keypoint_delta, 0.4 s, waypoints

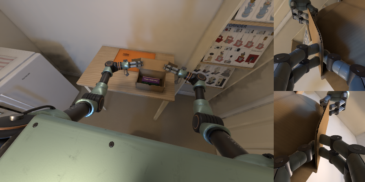R 215 481 508, -87 -4 50, -35 -67 -65, 0, tips 0 -9 145, 12 6 146, -12 4 146. L 33 481 546, 99 -4 12, -7 67 74, 0, tips 0 9 145, 12 -6 145, -12 -4 145. Base. Head 12 58. Camera 685, 0 85 53, 100 0 0

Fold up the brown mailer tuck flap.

R501498499501503500501502502t500509496i500493497m500494497 L499496499500508504501500499t500492495i500507497m500505498 B500500500
